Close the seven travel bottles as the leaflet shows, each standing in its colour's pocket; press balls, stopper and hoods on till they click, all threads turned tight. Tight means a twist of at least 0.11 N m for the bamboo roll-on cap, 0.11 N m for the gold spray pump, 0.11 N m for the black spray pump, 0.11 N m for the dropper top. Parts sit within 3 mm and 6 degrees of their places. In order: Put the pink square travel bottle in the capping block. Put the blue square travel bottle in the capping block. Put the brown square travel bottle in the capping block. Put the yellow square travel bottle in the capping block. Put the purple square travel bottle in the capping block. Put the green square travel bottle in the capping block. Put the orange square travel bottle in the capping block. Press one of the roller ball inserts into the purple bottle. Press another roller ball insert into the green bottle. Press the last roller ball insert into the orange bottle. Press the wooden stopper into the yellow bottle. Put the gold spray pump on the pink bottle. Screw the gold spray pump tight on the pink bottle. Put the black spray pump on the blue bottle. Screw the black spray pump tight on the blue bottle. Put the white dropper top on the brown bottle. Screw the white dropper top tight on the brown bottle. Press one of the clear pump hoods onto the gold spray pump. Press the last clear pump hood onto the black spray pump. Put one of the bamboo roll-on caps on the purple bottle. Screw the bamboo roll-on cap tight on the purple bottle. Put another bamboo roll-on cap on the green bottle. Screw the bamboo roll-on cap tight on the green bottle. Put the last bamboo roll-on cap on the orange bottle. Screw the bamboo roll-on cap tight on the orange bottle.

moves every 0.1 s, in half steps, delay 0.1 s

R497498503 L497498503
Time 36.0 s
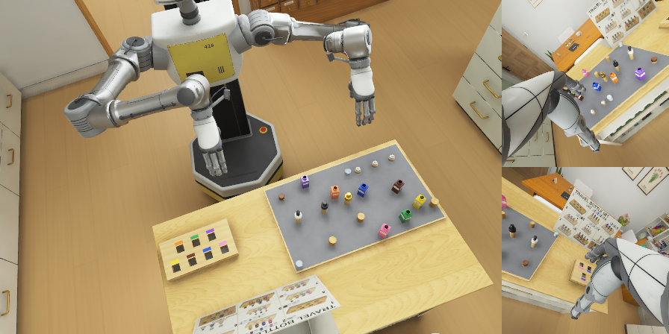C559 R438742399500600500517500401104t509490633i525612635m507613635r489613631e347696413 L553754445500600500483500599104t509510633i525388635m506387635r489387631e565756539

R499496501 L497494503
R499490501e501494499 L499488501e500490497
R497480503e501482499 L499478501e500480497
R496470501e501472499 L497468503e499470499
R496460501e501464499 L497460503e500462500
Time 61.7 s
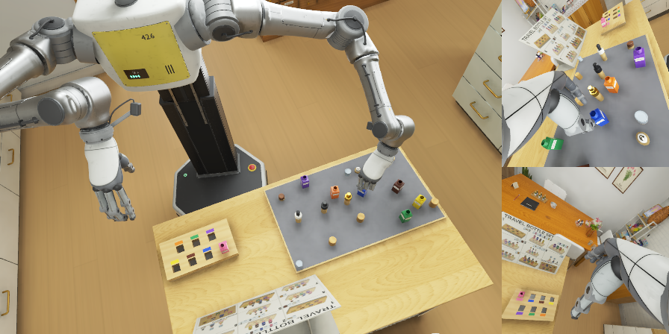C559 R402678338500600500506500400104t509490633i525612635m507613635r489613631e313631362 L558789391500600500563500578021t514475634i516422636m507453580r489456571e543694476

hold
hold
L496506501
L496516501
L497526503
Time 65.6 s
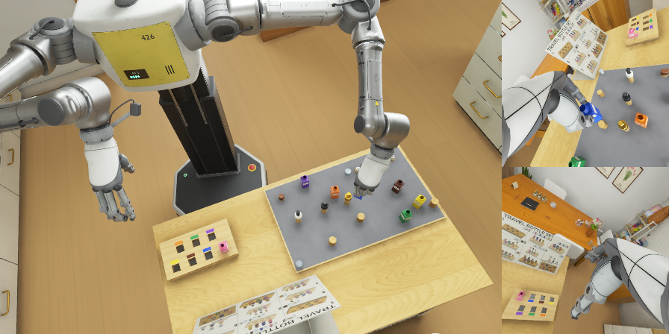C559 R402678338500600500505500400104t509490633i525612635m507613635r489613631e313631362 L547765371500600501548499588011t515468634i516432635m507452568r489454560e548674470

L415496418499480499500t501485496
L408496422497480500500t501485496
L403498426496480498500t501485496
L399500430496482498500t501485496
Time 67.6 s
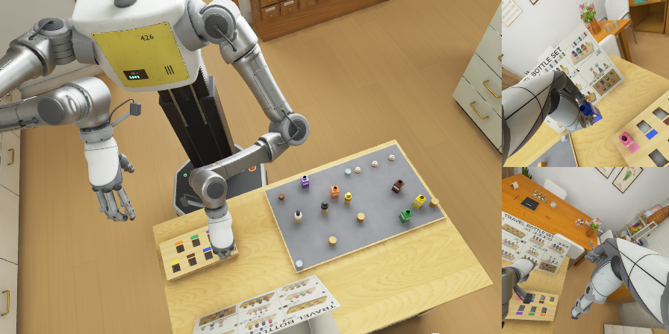C559 R402678338500600500505500400104t509490633i525612635m507613635r489613631e313631362 L437765330499600500481500598011t515468634i516432635m507451568r489454560e495738417

L406544534499480499500t500485496e414534496
L425568532501484499500t500485496e429534512
L454582524501490499500t500485496e456526520
L480582511500496500500t500485496e481516521
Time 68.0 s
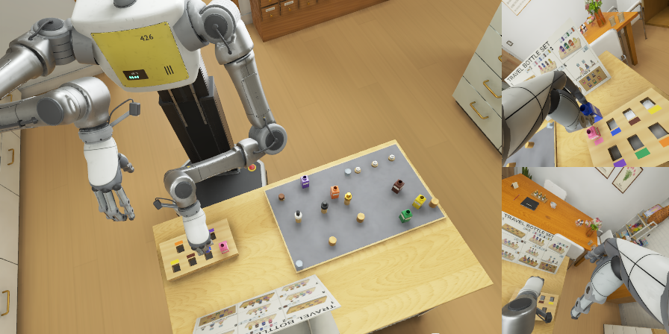C559 R402678338500600500506500400104t509490633i525612635m507613635r489613631e313631362 L419776336500600500468500595011t515468634i517432635m507451568r489454560e477745416

L498572504t500485496e495510518
L503556503t500485496e498506513
L503536503t500485496
L500522503t500485496
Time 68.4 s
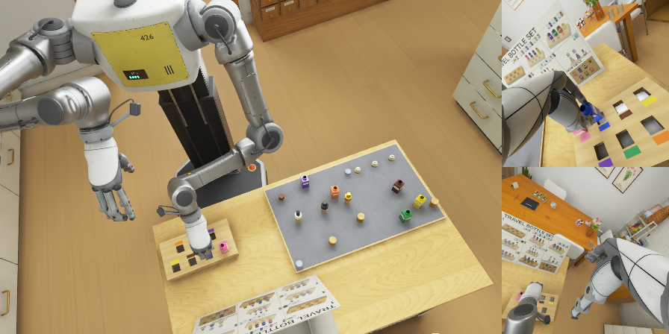C559 R402678338500600500505500400104t509490633i525612635m507613635r489613631e313631362 L418790337501600501467500594011t515468634i517432635m507451568r489454560e474747420

Lt500485496
Lt500485496
L501498501t500485496
Lt501485496
Lt501485496
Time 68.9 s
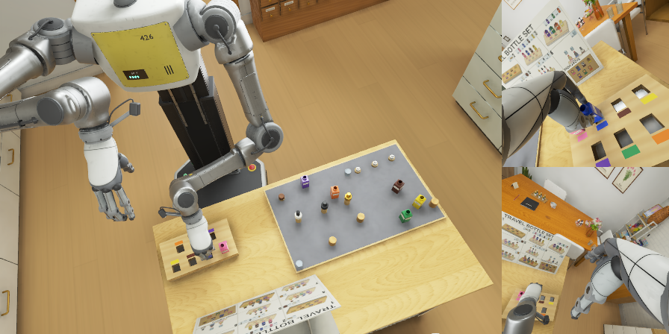C559 R402678338500600500506500400104t509490633i525612635m507613635r489613631e313631362 L418792337500600500467500594011t515468634i517432635m507451568r489454560e474748421

Lt501485496
Lt501485496
L501500501499498501500t501485496
L501504501499496501500t501485496
L501506501t501485496
L499508501500498500500t501485496
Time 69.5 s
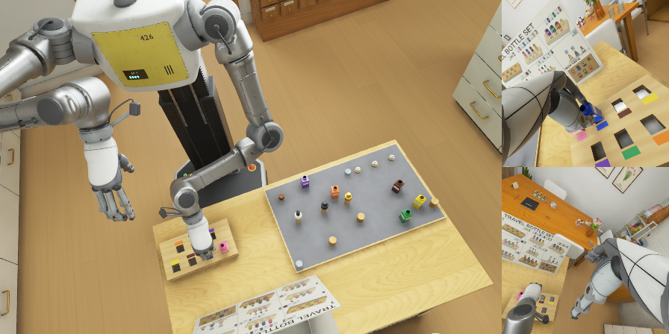C559 R402678338500600500506500400104t509490633i525612635m507613635r489613631e313631362 L418792337500600500466500594011t515468634i517432635m507451568r489454560e474748422

L500508503t501485496
L500508503t501485496
L501508501t501485496
L499510501t501485496
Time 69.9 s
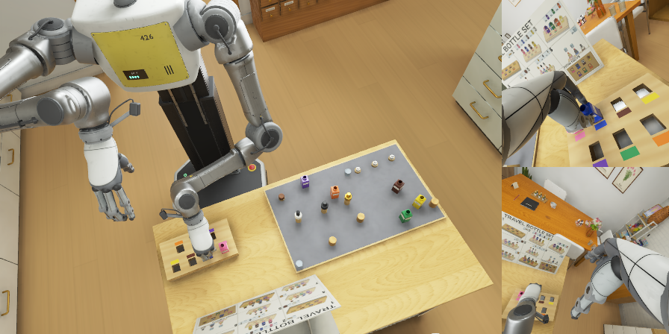C559 R402678338500600500506500400104t509490633i525612635m507613635r489613631e313631362 L418794337500600500465500594011t515468634i517432635m507451568r489454560e474749422

L499510501t501485496
L500508503t501485496
L500508503t501485496
L500510503t501485496
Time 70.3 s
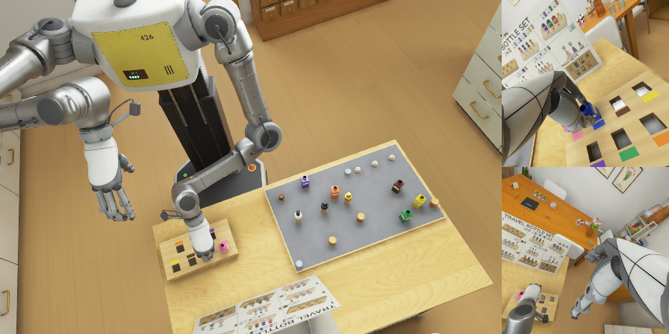C559 R402678338500600500506500400104t509490633i525612635m507613635r489613631e313631362 L418797337500600500465500594011t515468634i517432635m507451568r489454560e473749422

L500510503t501485496
L500508503t501485496
Lt501485496i502515495
Lt501485496
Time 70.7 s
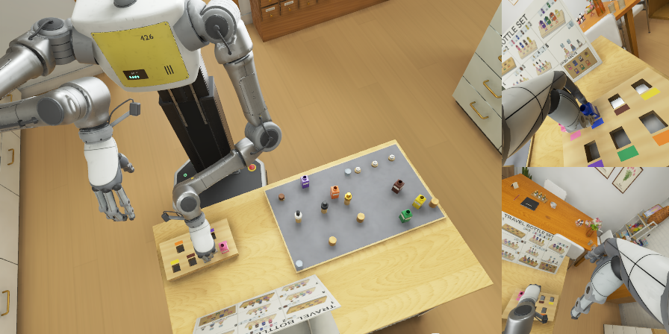C559 R402678338500600500506500400104t509490633i525612635m507613635r489613631e313631362 L418799337500600500465500594011t515468634i517432635m507451568r489454560e473749423

Lt501485496
Lt501485496
Lt501489497i501511497
Lt500496499i500504499
